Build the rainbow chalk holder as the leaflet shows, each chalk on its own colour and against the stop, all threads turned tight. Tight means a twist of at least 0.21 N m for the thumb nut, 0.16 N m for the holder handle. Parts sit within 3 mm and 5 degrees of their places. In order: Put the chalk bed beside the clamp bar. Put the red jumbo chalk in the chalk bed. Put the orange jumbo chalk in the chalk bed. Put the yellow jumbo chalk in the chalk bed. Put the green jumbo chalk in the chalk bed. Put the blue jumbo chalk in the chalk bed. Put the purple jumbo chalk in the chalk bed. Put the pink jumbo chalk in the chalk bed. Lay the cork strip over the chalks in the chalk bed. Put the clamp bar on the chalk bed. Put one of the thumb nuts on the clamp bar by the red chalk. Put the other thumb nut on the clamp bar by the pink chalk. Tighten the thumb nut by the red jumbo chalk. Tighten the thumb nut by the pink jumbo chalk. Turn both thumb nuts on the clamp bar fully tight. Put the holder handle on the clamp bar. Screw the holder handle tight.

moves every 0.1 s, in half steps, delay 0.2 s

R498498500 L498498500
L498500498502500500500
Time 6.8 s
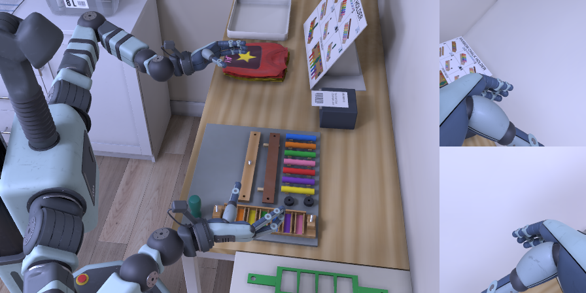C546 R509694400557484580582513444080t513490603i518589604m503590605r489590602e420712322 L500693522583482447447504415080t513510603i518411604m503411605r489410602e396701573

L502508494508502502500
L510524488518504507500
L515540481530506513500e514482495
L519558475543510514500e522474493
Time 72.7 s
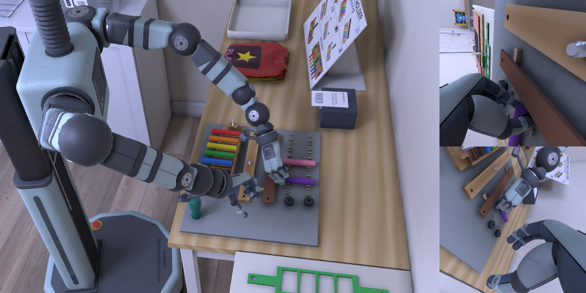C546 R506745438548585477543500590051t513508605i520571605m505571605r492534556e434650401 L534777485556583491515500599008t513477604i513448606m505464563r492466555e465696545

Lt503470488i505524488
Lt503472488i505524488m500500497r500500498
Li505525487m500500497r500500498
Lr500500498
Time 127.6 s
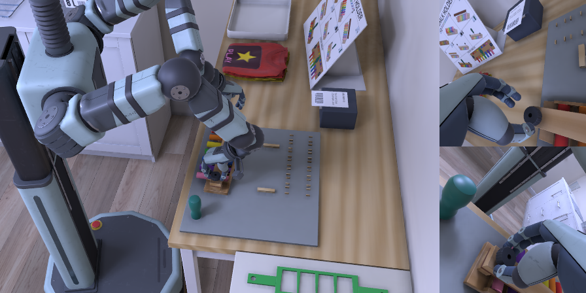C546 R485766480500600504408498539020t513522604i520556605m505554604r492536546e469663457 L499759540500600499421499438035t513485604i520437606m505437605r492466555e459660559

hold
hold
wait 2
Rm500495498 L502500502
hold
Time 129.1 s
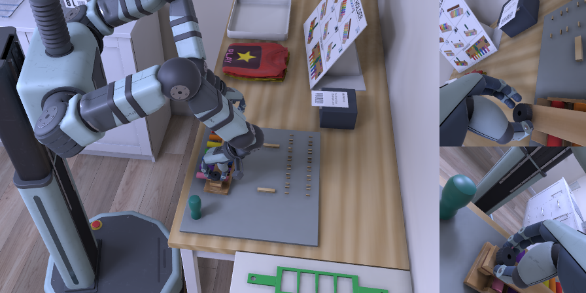C546 R485766480500600504408498539020t513522604i520556605m505554604r492536546e469663457 L499764540500600499421499438031t513482604i520439605m505438605r492466556e461665559

hold
R498500498496514500500t500519494i499492498m500495499 L498500500500502500500t500498500i500501500m500502500
R498494496492532500500 L498500500500506500500t500495500i500505500m500505500
R498494498494560502500t501519494m500494499e496488440 L498498500500510500500
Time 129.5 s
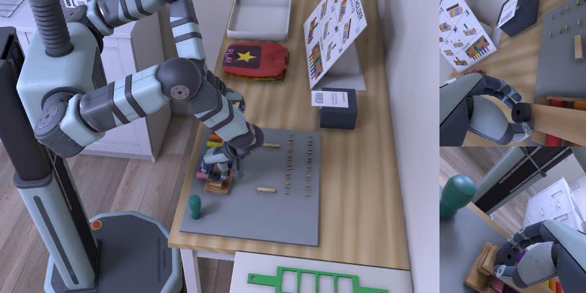C546 R485766480500600503409499540020t513522604i520556605m505554604r492536546e469662457 L499764540500600499421499438032t513483604i520439605m505438605r492466556e461665559

R498496498498586500500t503519494m500492497 L498498500500518500500t500501500i500505500m500505500
R498498498500598500500t504518494 L498500498500548498500i500505500m500505500
R496498500500600500500 L496500500500580500500t500499500i500503500m500503500
R496496502500594500500 L496500502500590500500t500492499i499502499m500502499r500500499
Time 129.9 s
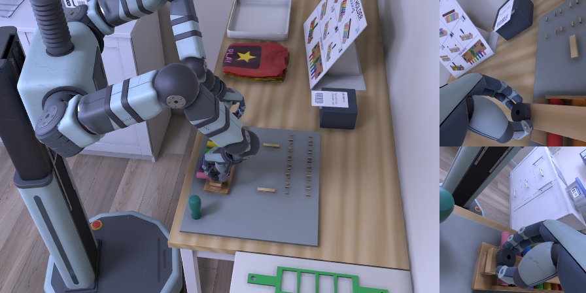C546 R485766479499600500440500580020t510523604i520556605m505556605r492536546e467659442 L499764540500600499414499449025t513481604i520444605m505444605r492466556e460663564

R498496504498588498500 L496500502498588500500t501485497i499505498m500504498r500500497
R500498502498588498500t505518494 L498500500498588500500t501481495i499508497m500507497e469500591
R500498502500592498500 L498498500500592498500t501483495i499510497m500507497r500500497
R500498502500596498500 L498498500500596498500t501483495i499511497m500509497
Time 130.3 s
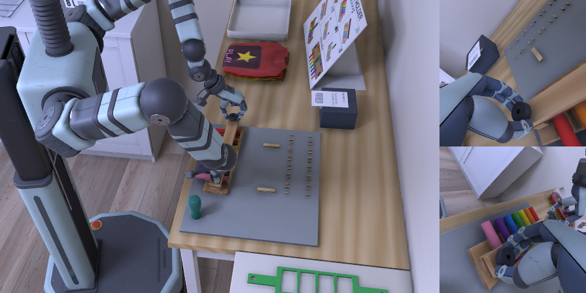C546 R485766479499600500506501600020t511523604i520556605m505555605r492536546e462656430 L499765541499600500401499512021t513479604i520444605m505445605r492466554e455661584

R500498502500598500500 L498498498498598500500r500500498
R500496502500590500500 L498498498498592500500m500508497r500500498
R500498500498580498500e510490550 L498498498498582498500r500500498
R500498500498574498500e514500550 L498498498500574498500
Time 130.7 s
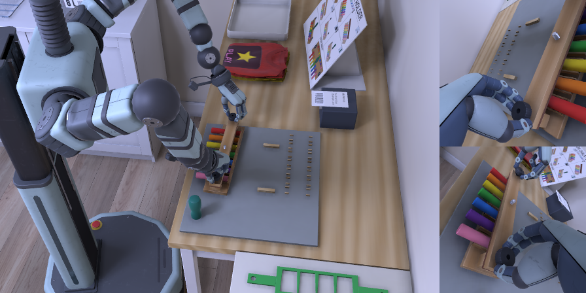C546 R485766479498600500570501572020t513523604i520556605m505555605r492536546e461653433 L499764541500600500432500573020t513479604i521445605m505446605r492466551e451663594

R500498500500568500500e516504561 L496498498500568500500r500499498
R500498500500564500500e517506583 L496498500500564500500
R502496500498564498500e515510593 L496498500500562500500
R500496502498568498500e512518596 L496498500500566500500r500499499
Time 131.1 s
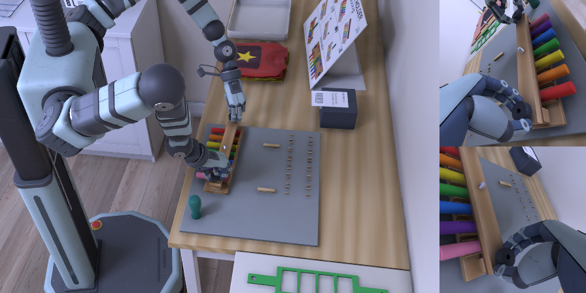C546 R485766479498600501597501526020t513523604i520556605m505555605r492536546e464653446 L499764541501600500480500598020t513479604i521445605m505446605r492466549e454666590

R500496500500576498500 L496498500500572500500
R500496498500582498500 L496498498500578500500
R500498498498590500500e495516572 L496498498500586500500
R498498498500598500500 L496498500502594500500
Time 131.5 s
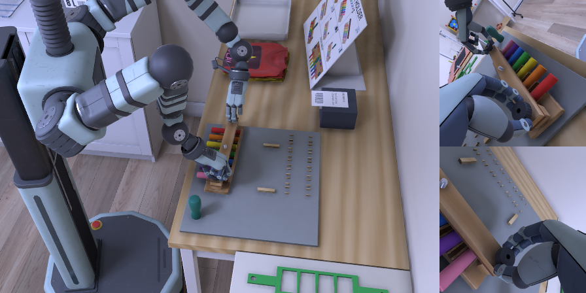C546 R485765480500600501597501474020t513523604i520556605m505555605r492536546e465656467 L499764541501600499532500595020t513478604i521445605m505446605r492464548e460670581

R498498496500602498500 L496498498502598500500
R496498496500592500500t501513496i499493498m500495498e501520526 L496498498500598500500
R496496496500556500500t500504500i500498500m500499500 L496498500500596500500
Rt499500500i500501500m500501500 L496498500502596500500
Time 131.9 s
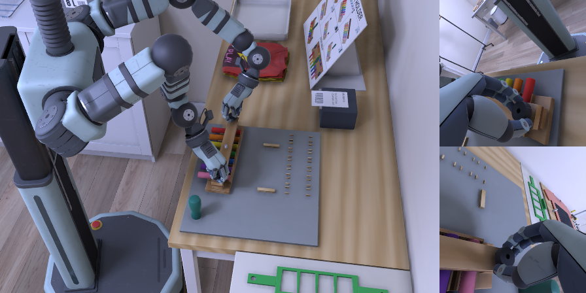C546 R485766480500600500555500417020t514523604i520556605m505555605r492536546e465661476 L499765540501600499586500551020t513478604i521445605m505446605r492464548e465676564

R496496496500496500500t500500499 L496498500502598500500
R498496498500478500500t500501499i500501500m500502500 L496498500500588500500t500487497i498507498m500505498e495520428
R498498498500444500500t500501500i500501500 L498498500500554500500t500496499i500502499m500502499
R498498500500412500500t500499500i500504500m500504500 L498498500t500501500i500499500m500499500e502518492
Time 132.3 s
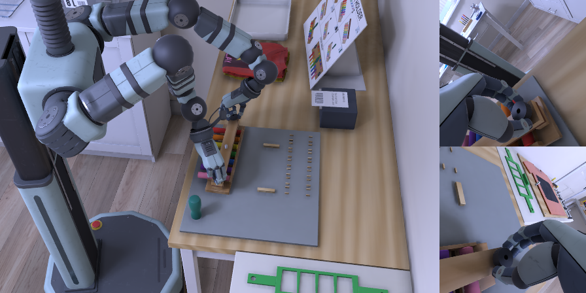C546 R485765479500600500545500411024t513519604i521557605m505555605r492536546e464660476 L499765540500600499598500481020t513478604i521445605m505446605r492464548e465680546

R498498502500400500500t500497500m500504500 L496496500500496500500e505514514
R498500502500402500500r500500501 L496496500500480500500i500499500m500499500
R498500500500412500500m500502500r500499504 L498498500500456500500t500501500m500499500
R498500500500420502500i499500500r500498506e507484412 L498500500500436500500t500503500i500497500m500497500
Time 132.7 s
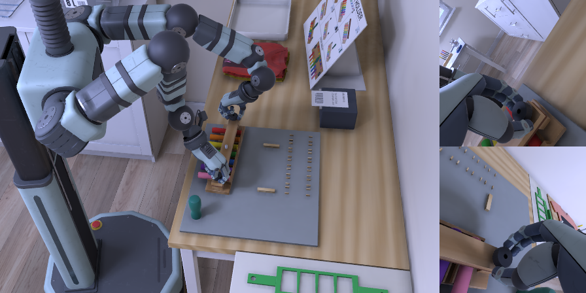C546 R485765479500600500589500455030t513518604i521561605m505560605r492536546e464655469 L499764540500600499595500469024t513481605i521443605m505445605r492464548e465681546

R498500502500426502500r500498506e497478412 L496500502500430500500t500504500i500496500m500496500
R496500502500430500500r500499504e491480416 L496498500500432500500t500503500m500495500r500501502
R496498500500434500500r500500503e489488420 L496498500500436500500t500501500r500501504
R498498500502436500500r500500502e491498420 L498498500500438500500t500499500r500501505
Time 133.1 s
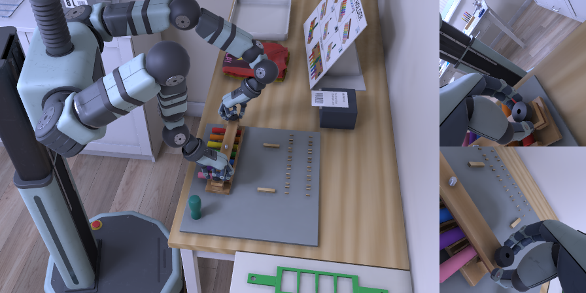C546 R485765479499600500599501512032t513517604i520561605m505561605r492534553e463651452 L499765541500600500599500514030t513484605i521440605m505441605r492464548e466680558

R498498502502432500500 L498498500500436500500i499499500r500501505
R496498504502426500500 L498498500500432498500
R496498502502420500500 L498498500500426498500r500500502
R496498502500408500500m500500501 L498498500500414500500
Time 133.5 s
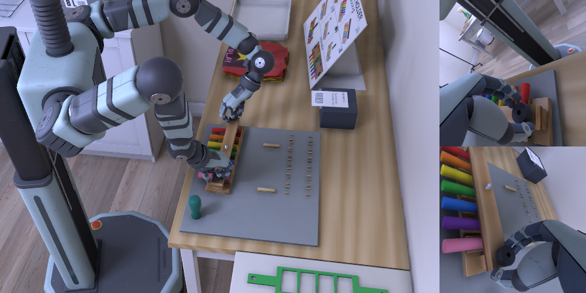C546 R485765479499600500582501557032t513516604i520562605m505561605r492534555e461653434 L499764540500600500581500559032t513483605i520438605m505438605r492466554e464675568

R496498502500400500500 L498498500498406500500r500500501
R496500502500398500500 L498498502498402500500
R496500502500398500500 L498498502500402500500
R496498502500398500500 L500498500500402498500
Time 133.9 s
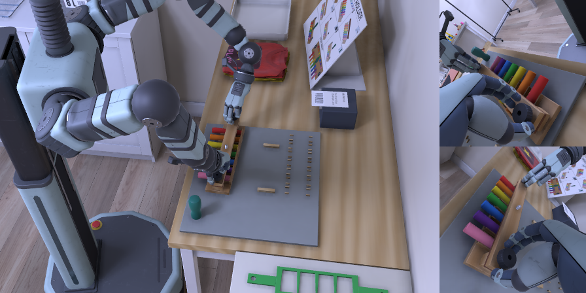C546 R485765479499600500527500596032t513516604i520561605m505562606r492534555e462656430 L499764540500600500527500596032t513483605i520438605m505438605r492466555e459667581

R496498500500398500500 L500500500500402498500
R496498500500398502500 L500500502500402500500e481480521
R496500500500400502500 L500498500500404500500
R498500498500400500500 L500498500502402500500
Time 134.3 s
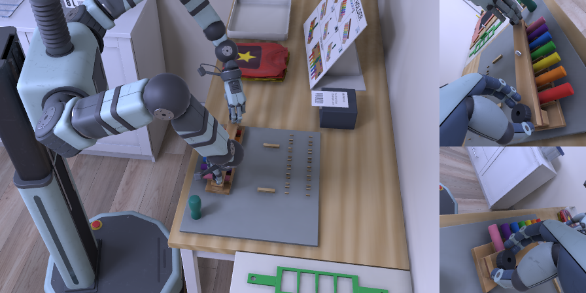C546 R485765479500600500452500588032t513516604i520561605m505561606r492534555e467659443 L499764540500600500454500589032t513483605i520438605m505438605r492466555e453660588

R498498498500418500500 L500498500502404500500
R496498500500458500500 L500498500500410498500e516488439
L500498498500412498500
R498498498500500500500t500501500 L498498496500414500500
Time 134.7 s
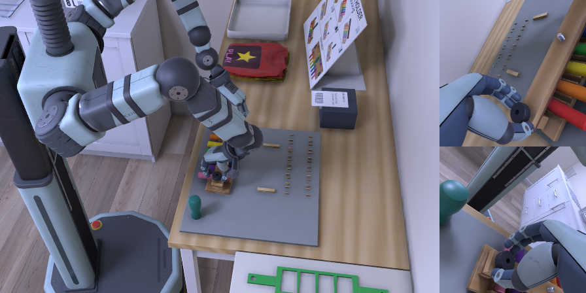C546 R485765480500600500409500541032t513516604i520561605m505561606r492534555e469661458 L499765541499600500407499537032t513483605i520438605m505438605r492466555e454656579

L500498498502414500500
L500500500502408500500
R498500500 L498500502500406500500e519534423
L498498502500434500500
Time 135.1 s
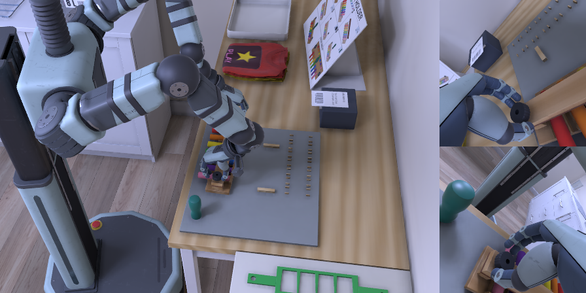C546 R485765479500600500408500539032t513517604i520561605m505561606r492534555e469661458 L499764540500600499404500473032t513483605i520438605m505438605r492466555e458657559

L498500502500472500500
L496500502
hold
hold
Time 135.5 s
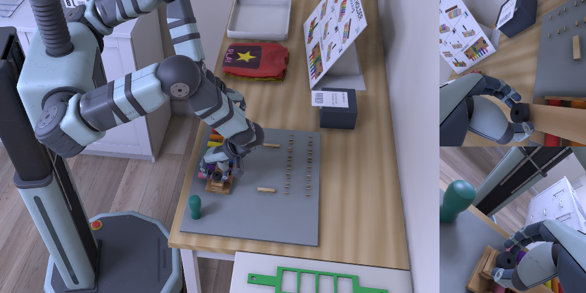C546 R485766479500600500408500540032t513517604i520561605m505561606r492534555e469661458 L499765540500600499421499439032t513483605i520438605m505438605r492466555e459660553

hold
R502498502500504500500t499502500i500497500m500496499 L500500502500502500500t500497500i500503500m500503500
R504498502500508500500t499505500i500495500m500494499 L500500502500506500500t500495500i500506500m500505500e502506510
R502500502500512500500i500495500 L500500502500510500500t500495500i500505500m500505500e502504512
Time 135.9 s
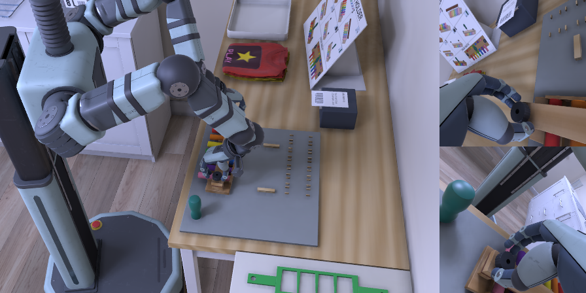C546 R485765479500600500408500540031t513517604i520561605m505561606r492534555e469662458 L499764540500600499421499439032t513483605i520438605m505438605r492466555e459660553

R500500502500520500500t500504500i500495500m500495500 L498500502500518500500t500495500i500505500m500505500e501500514
R498500500500550500500t501500500m501500500 L498498502500548500500t500501500i500505500m500505500
R498500500500580500500t501507499i500497499m500497499 L498500500500580500500t500496499i500501500m500502499
R498500500500590500500t501514496i499495498m500494497r500500497 L498500500500590498500t500488497i499503499m500504498r500500498
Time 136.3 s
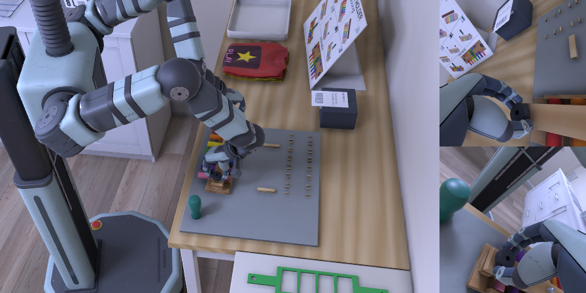C546 R486766480499600500415499553023t512520605i520556606m505557606r492534555e469661452 L499765540499600499414499450023t513479605i520444605m505444606r492466555e459659558

R498500500500588500500t502519494i499493497m499491496 L498500500500588498500t501481495i499506498m500506497
R498500500500588498500t502517495i499492498 L498498500500586500500t501481494i499508497m500508497r500500497
R498498502498588498500t502517495i499491498m500490497r500500498 L500498500498588500500t500481494i499509497m500509497
R498498500500592500500m500490497r500500498 L500498500498592500500r500500498e483522577
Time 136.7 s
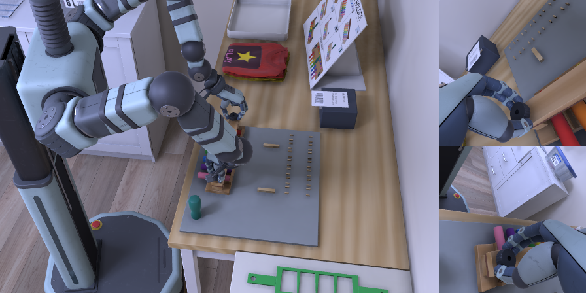C546 R486766479499600500466500594020t512523604i520555605m505557605r492534553e465658436 L500765541500600500401500512021t514478604i520445605m505444605r492466554e455657578

R500500500500596500500r500500498 L498498500500598500500r500500498
R500500500500598500500e487494478 L498498498500600500500r500500498
R500500498498598498500t503518495r500500498 L498498498498600500500
R500498498498594498500 L498498500498594500500r500500498
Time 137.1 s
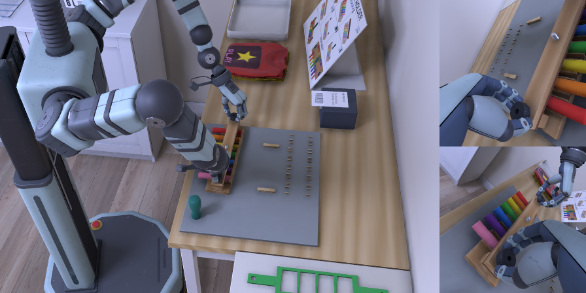C546 R486766480498600500535500594020t512523604i521554605m505556605r492534550e461655429 L500765541500600500432500573020t514478604i520445605m505444605r492466551e453661589

R500498498500582498500e510488546 L498498500500582500500
R500500498500574498500r500501498 L496498500500572500500
R500500498500570500500 L496498500500568500500r500499498
R498498500500566500500e506492606 L496498502500566500500
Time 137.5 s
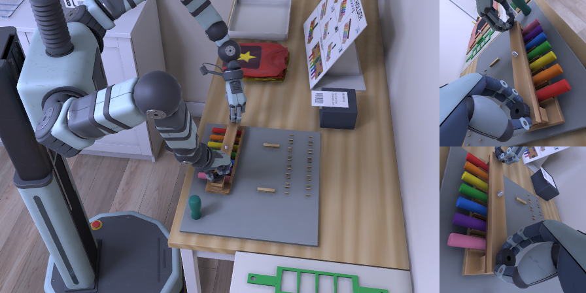C546 R486766480499600500585501553020t513523604i521555605m505556605r492534549e462652439 L500765541500600500491500600020t514477604i520445605m505444605r492466549e457666585

R498498500500566500500e507508586 L496498502502564500500
R498498498500568500500r500501500e507518582 L498498500502564500500
R500498496500572498500e507524578 L498498498500568500500t499483495r500499500
R500498496498576498500e503524572 L496498498500572500500
